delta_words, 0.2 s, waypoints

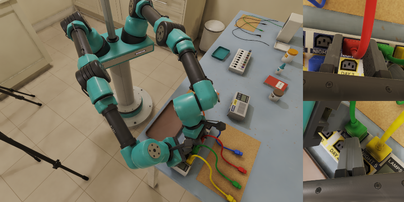R 137 665 241, 80 54 25, 30 0 -95, 0. L 200 661 285, 42 87 -27, -57 1 -82, 35. Camera 1554, 0 81 59, 100 0 0

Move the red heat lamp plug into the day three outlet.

R right 1 down 20 away 3 tipleft 1 open 1 L down 3 tipleft 1 close 35
